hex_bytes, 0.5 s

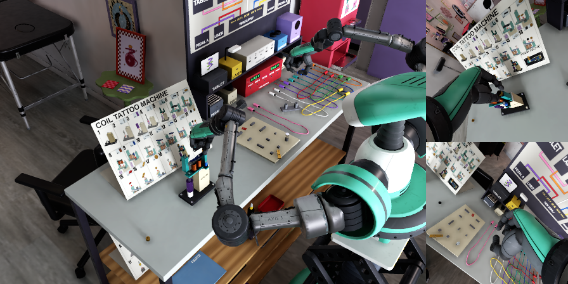R 318 752 1291, 0 100 -1, -86 0 50, 5, tips 18 33 106, 18 62 108, 7 43 74, -10 40 66, -21 39 60. L -32 866 989, -3 100 2, 85 4 -52, 0, tips 4 -37 125, 26 -56 126, 7 -44 75, -10 -41 67, -21 -40 60. Base. Camera 1950, 0 65 76, 100 0 0

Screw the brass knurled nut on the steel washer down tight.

800800800800800800F3E800800800800800800800800800800800800800800800800800800800800800E8B8B08597FF75F7AF7FB800800800800800800800800800800800800
